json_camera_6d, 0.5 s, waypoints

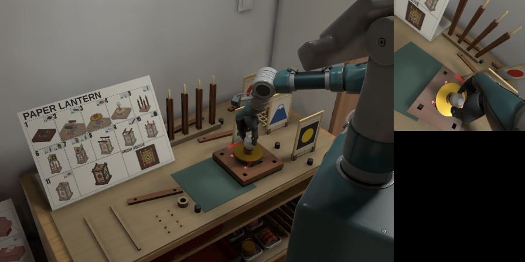R 170 29 1287, 18 93 30, -51 -17 84, 19, tips 15 23 124, 15 69 125, 7 45 62, -10 43 56, -22 42 51. Base. Camera 881, 0 -82 -58
{"arm": {"position": [0.170, 0.029, 1.287], "rotation": [-0.841, 0.310, -0.443, -0.508, -0.174, 0.843], "gripper": 0.019, "thumb": [0.015, 0.023, 0.124], "index": [0.015, 0.069, 0.125], "middle": [0.007, 0.045, 0.062], "ring": [-0.010, 0.043, 0.056], "little": [-0.022, 0.042, 0.051]}, "base": [0.000, 0.000, 0.000]}

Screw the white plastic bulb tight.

{"arm": {"position": [0.170, 0.029, 1.287], "rotation": [-0.993, -0.067, 0.096, 0.110, -0.253, 0.961], "gripper": 0.003, "thumb": [0.017, 0.044, 0.119], "index": [0.018, 0.049, 0.120], "middle": [0.007, 0.045, 0.062], "ring": [-0.011, 0.043, 0.055], "little": [-0.021, 0.041, 0.051]}, "base": [0.000, 0.000, 0.000]}
